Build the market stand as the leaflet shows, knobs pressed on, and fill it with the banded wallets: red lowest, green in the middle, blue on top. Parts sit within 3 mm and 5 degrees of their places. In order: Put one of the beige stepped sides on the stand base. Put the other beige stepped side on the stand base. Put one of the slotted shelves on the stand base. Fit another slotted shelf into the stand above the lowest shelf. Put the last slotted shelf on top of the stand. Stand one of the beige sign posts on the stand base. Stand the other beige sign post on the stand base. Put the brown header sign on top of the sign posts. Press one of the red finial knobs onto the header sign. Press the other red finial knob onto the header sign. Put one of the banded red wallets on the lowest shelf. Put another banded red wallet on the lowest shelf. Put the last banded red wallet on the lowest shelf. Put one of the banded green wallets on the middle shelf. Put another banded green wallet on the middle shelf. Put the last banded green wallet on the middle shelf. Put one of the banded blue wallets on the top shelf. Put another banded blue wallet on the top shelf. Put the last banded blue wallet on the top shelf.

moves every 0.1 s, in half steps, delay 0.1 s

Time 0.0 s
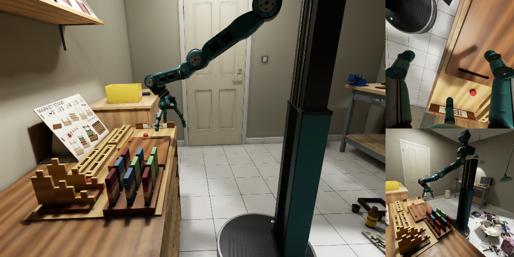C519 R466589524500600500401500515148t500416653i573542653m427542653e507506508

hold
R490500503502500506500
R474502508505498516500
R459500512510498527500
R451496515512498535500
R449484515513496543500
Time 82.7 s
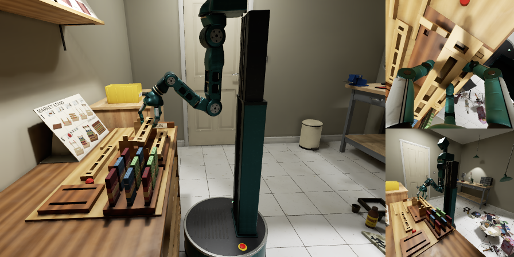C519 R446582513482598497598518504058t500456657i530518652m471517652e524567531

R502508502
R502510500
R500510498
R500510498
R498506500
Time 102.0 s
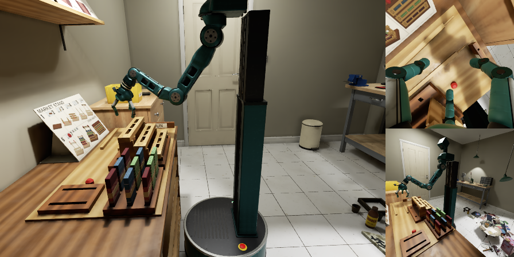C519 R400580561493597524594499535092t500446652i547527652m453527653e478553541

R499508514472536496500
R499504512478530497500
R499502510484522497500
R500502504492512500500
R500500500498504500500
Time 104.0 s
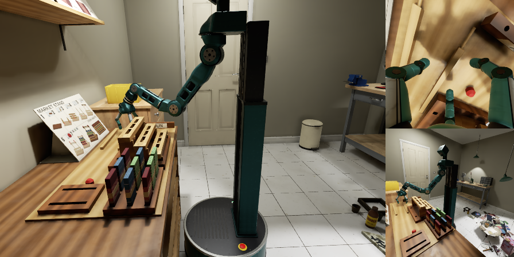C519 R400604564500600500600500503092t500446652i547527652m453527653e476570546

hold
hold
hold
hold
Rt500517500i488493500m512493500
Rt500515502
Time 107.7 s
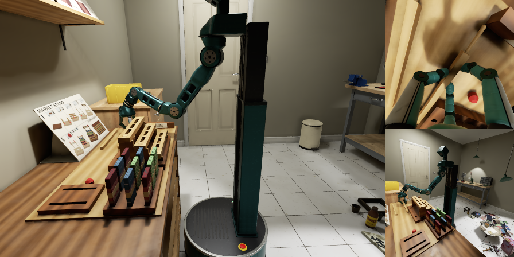C519 R399607563500600504600500504033t500489652i527516654m473516653e476573545

R475414444546494497500
R476404436554496497500
R486398437558498498500
R496394442560500498500
R505394444560500496500
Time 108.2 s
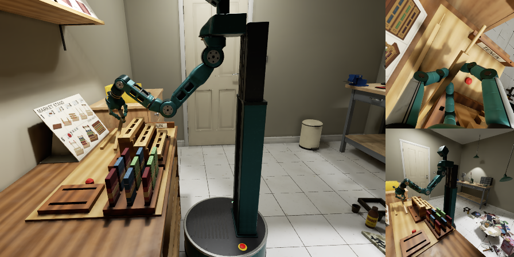C519 R394582550502588548600495506033t500489652i527516654m473516653e467567529

R511394445559500494500
R514396439557500493500
R514400433554498495500
R514404429554496497500
R514406427554496497500
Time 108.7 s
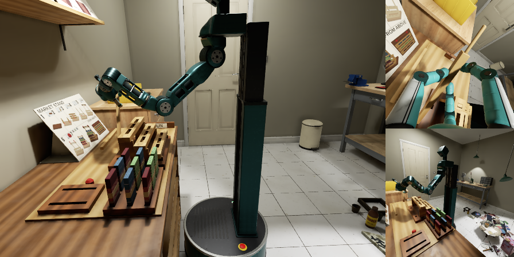C519 R397553534503551586599488503033t500489652i527516654m473516653e463559508

R515406427554496495500
R512406431554496495500
R512414437550496495500
R512426441546496497500
R511442449540498496500
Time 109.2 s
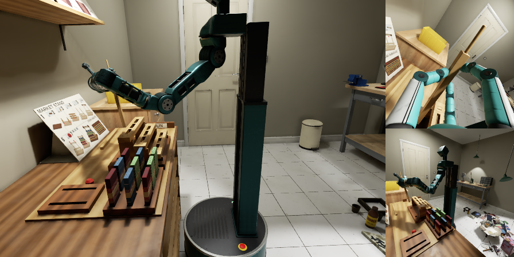C519 R400527516501505600599483500033t500489652i527516654m473516653e466552492

R509460456532500498500
R506484468524500497500
R503506480516500499500
R502522492
R500526498
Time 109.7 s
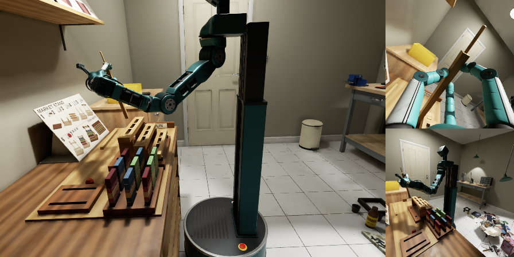C519 R402521506500482598598482497033t500489652i527516654m473516653e468551487

R500518500
hold
hold
hold
R500520502
R500544502
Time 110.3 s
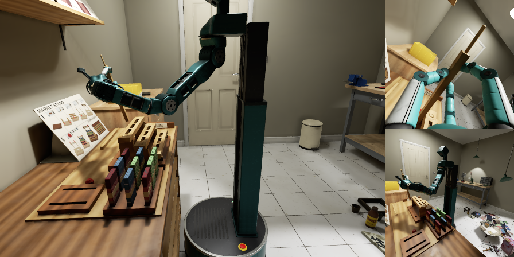C519 R402524506500482598598482497033t500489652i527516654m473516653e469552487

R500560500
R500566500
R502568500
R502568500
R502564500
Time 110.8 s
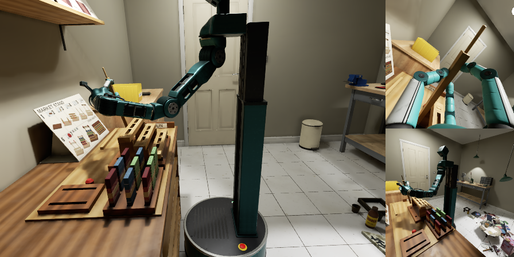C519 R402539506500481598598482497033t500489652i527516654m473516653e471556489

R500556500
R500544500
R500530500
R496514498
R492504494
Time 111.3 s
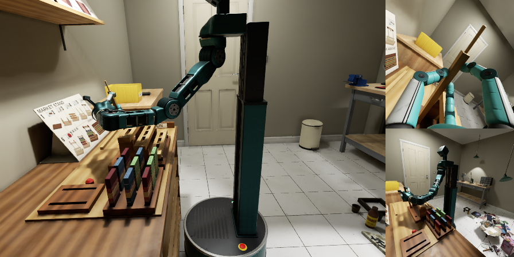C519 R402553506500481598598482497033t500489652i527516654m473516653e472557490

R493500492
R494500494
R506498504494500506500
R517496519489500509500
R524496528487500511500
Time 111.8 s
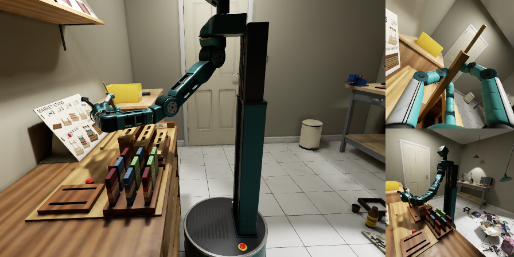C519 R402553505500483599599483497032t500489652i526515653m473516653e471555489

R526498528487500513500
R526498528487500513500
R526500528487502511500
R526502528487502511500
R524504526489500511500
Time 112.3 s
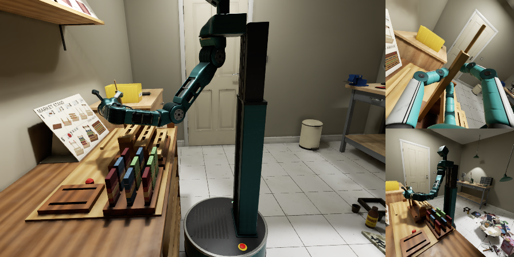C519 R408553513501495600600494498032t500489652i526515653m473516653e477565494

R517508517494500508500
R506510506
R500510500
R500510498
R500508500
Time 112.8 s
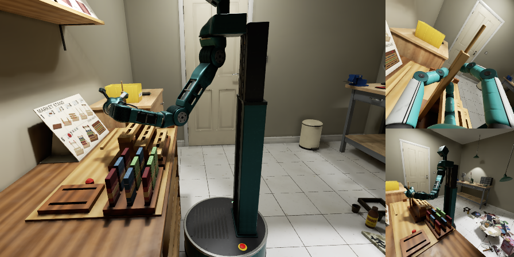C519 R412555516502501600600500498032t500489652i526515653m473515653e480569497

hold
hold
hold
Rt500501497i509505500m491505500
Rt500492498
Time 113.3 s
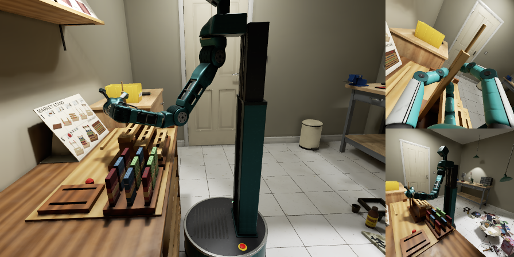C519 R412555516502500600600500498032t500489652i526515653m474515653e480569497

Rt500492498i509505500m491505500
Rt500491498i510506499m490506499
Rt500492501i503502499m497502499
Rt500496503i499500500m501500500
Ri497498500
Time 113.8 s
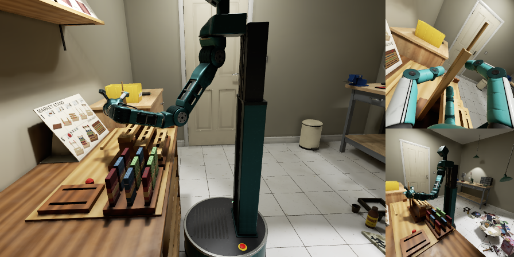C519 R412556516502501600600500498058t500477650i539522653m462522652e480569497

Rt500501501
hold
hold
hold
hold
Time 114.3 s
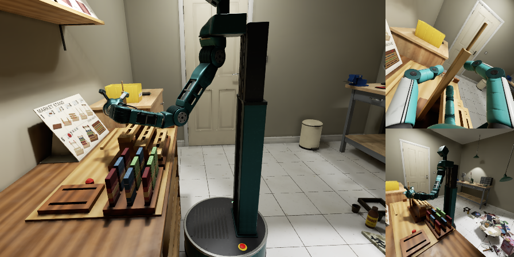C519 R412556516502501600600500498054t500476652i536521653m464521653e480569497

hold
hold
hold
hold
R501500478
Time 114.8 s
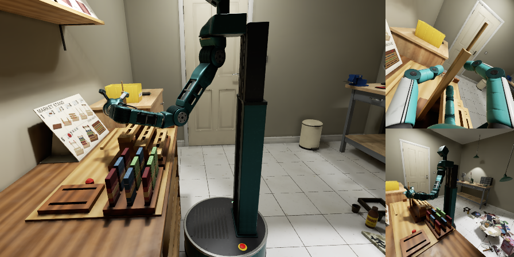C519 R412556516502501600600500498054t500476652i536521653m464521653e480569497

R499500456
R493496447496498500500
R487494455490498497500
R476488470480496497500
R463480488472494494500
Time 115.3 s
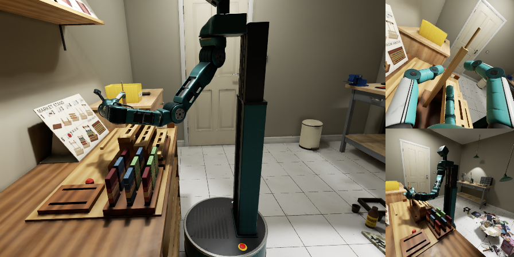C519 R410556506500505600600498500054t500476652i536521653m464521653e477563491

R451472507462494494500
R447468523452494493500
R445464545444496493500
R448462567442498492500
R454464589440500494500
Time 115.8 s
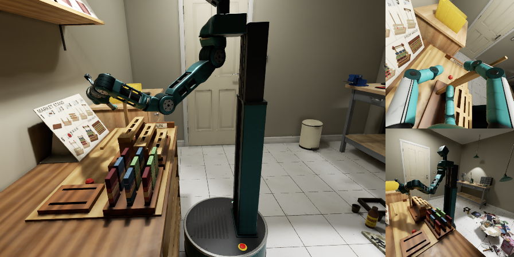C519 R396549511498545589600493506054t500476652i536521653m464521653e466553491

R462468604440500494500
R469478612444498495500
R475492609450498497500
R476516599454500499500
R473538588458500499500
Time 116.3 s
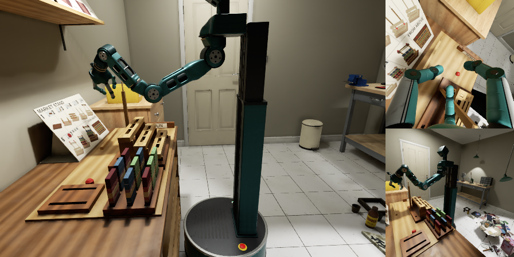C519 R388545538501583556599493510054t500476652i536521653m464521653e451543513

R467564580460500500500
R464584572462502500500
R464598566464502500500
R464604560468502500500
R469610552470502500500
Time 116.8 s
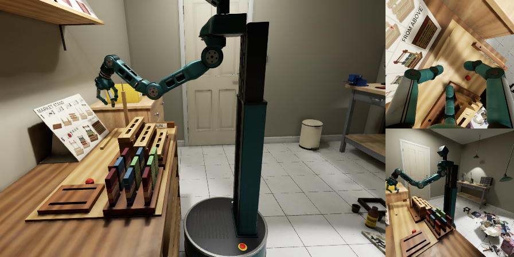C519 R379565558502597524599495510054t500476652i536521653m464521653e449544538

R473612546474502502500
R480608539478502505500
R486602531482504505500
R491590521488504503500
R493576512492502504500
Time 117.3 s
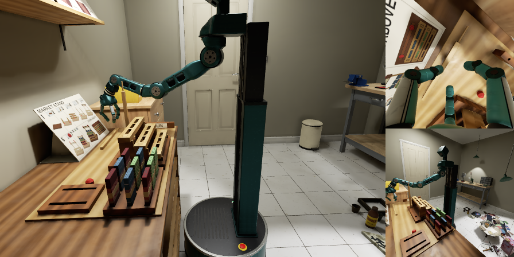C519 R373593568502600502600498508054t500476652i536521653m464521653e452546550

R498558506
R500540502
R500520500
hold
hold
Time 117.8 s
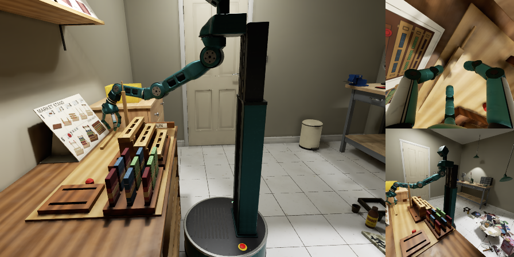C519 R373604569501600500600499507054t500476652i536521653m464521653e453546552

R500500498500502500500
hold
hold
Rt500502500
hold
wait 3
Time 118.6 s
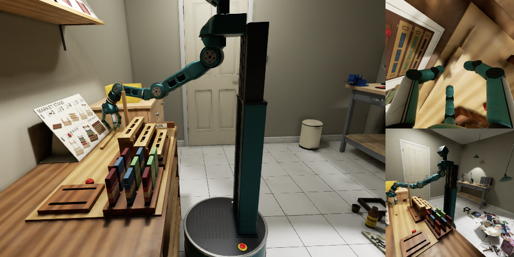C519 R373604569501600500600499506053t500478652i536521653m464521653e453546552

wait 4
R498520502
R498540502500498500500
R500544502
R500532500
R500518500
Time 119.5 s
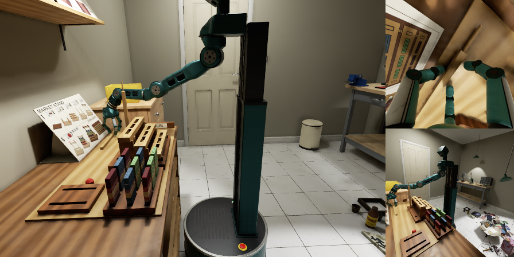C519 R372612570501600500600499507053t500478652i536521653m464521653e452545552

hold
hold
R500500500
R500498500i499500500
hold
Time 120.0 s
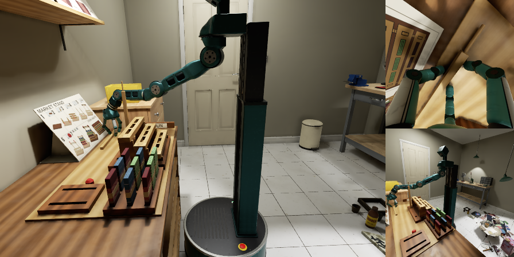C519 R372613569501600500600500507053t500478652i535520653m464521653e452544552

hold
hold
Rt500512499i490494500m510494500
Rt500515497
Rt500516496
Rt500517493i495497500m505497500
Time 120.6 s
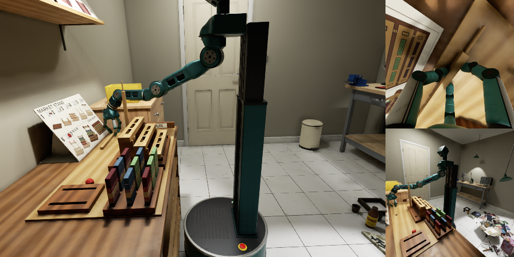C519 R372613570500600500600500507036t500488652i529517653m471516653e452544552

Rt500517492i492495498m507496498
Rt500518491i488493497m510494497
Ri486492495m513492495
Ri486492495m514492495
Ri486492495m514492495
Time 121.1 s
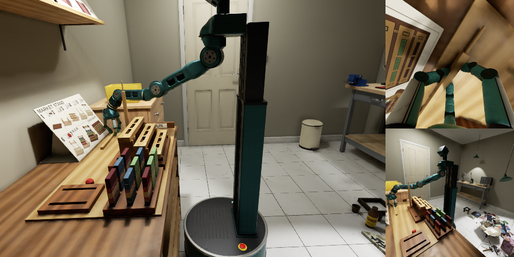C519 R372613570500600500600500507034t500489652i528516654m472516653e452544552

hold
hold
R498478498
R498456494502498502500
R493436484506492506500
R492426469509486511500
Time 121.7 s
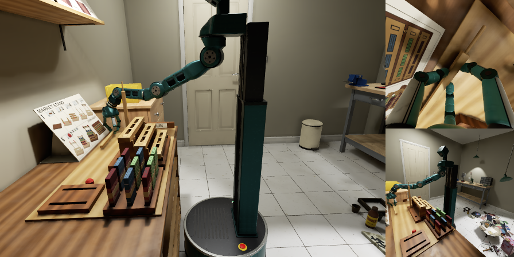C519 R372608569500600500600500508033t500489652i528516653m473516653e453546552

R491414453513480517500
R494410438515476521500
R498406430519472523500
R504406428519472523500
R506406428519472523500
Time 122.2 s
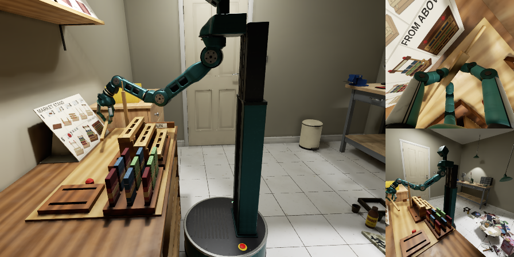C519 R370586556482598512595514528033t500489652i527516653m473516653e458556543

R508406428519472523500
R510406429517474523500
R512406429517474523500
R515410427516474525500
R519414423518474525500
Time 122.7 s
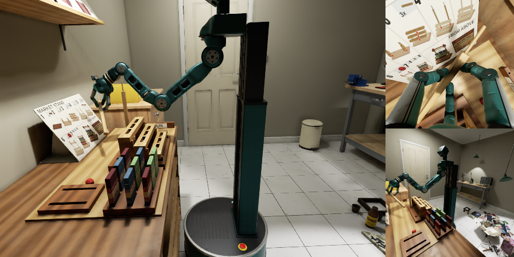C519 R372560537457588521580527554033t500489652i527516653m473516653e459559533

R525418421520474527500
R531422420520474529500
R541432416520474529500
R547438415522474531500
R553442415522472533500
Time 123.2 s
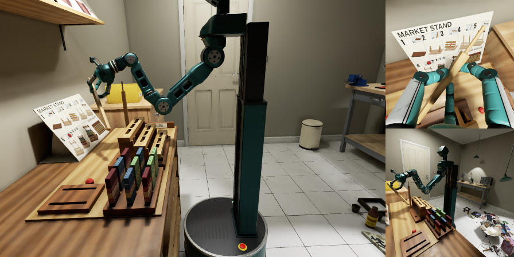C519 R379538516430569522556532576033t500489652i527516653m473516653e462561522

R557446415522472533500
R559450417522472531500
R561452420520472531500
R559460425518472529500
R554468435516476527500
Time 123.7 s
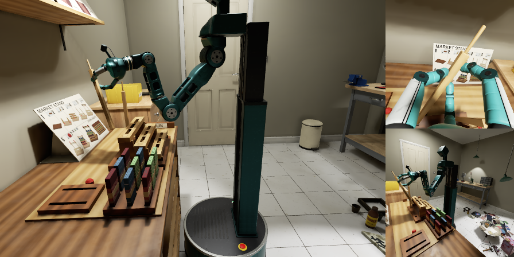C519 R394523492409540512524527593033t500489652i527516653m473516653e471567510

R547478447515480523500
R539488458511484519500
R526504472507488512500
R517518483504494506500
R508524493
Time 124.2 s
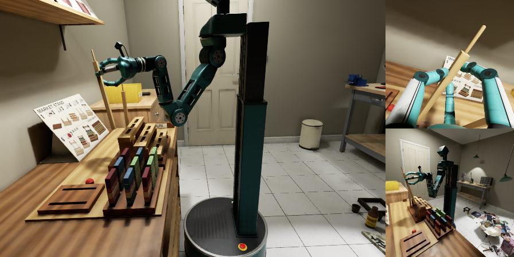C519 R405518479402520499502517598033t500489652i527516653m473516653e479572506

R502526498500498500500
R498518500
R498506502
hold
hold
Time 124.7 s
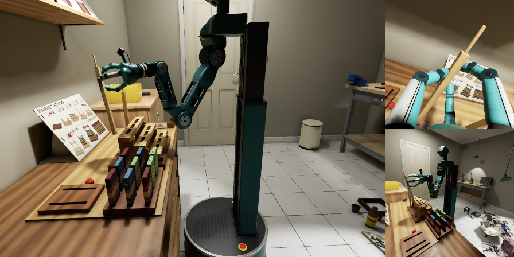C519 R406523478402519497501517599033t500489652i527516653m473516653e484576508

R502520500
R502544500500498500500
R500560502
R500564502498498500500
R500568502498496500500
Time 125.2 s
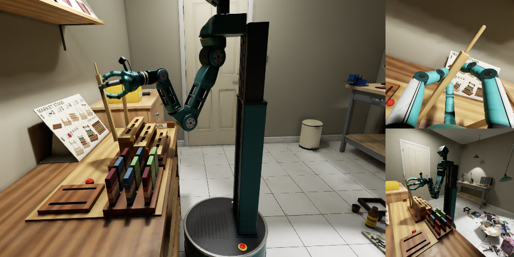C519 R406533478402519496500517599033t500489652i527516653m473516653e490580512

R500568502
R500566502500498500500
R500558500500498500500
R500544500
R500530502
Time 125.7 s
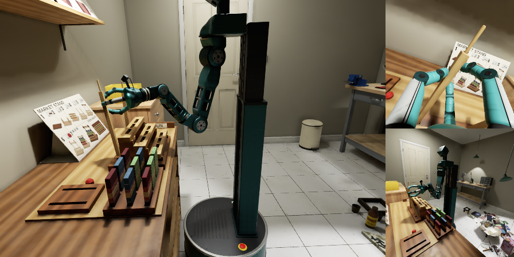C519 R406550478402519494497518598033t500489652i527516653m473516653e504586520

R498514504
R494504506
R492500507
R494500506
R506500494504500506500
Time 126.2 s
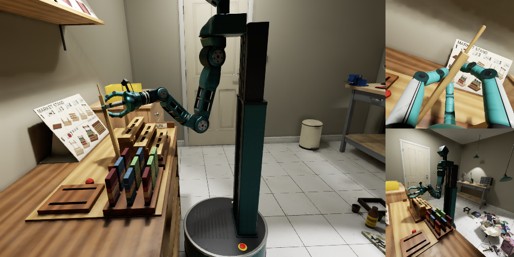C519 R405552479402520494497518598032t500489653i527516653m473515653e506587522

R519500481509500511500
R528500474513500513500
R530502474513500513500
R528504474513500513500
R528506474511500513500
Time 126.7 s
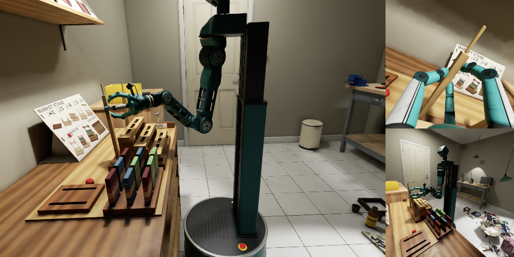C519 R410552474401510495496508600032t500489653i527516653m474515653e510588522

R528508474511500513500
R528510476511498511500
R517510485508498506500
R506512494502500502500
R500512500
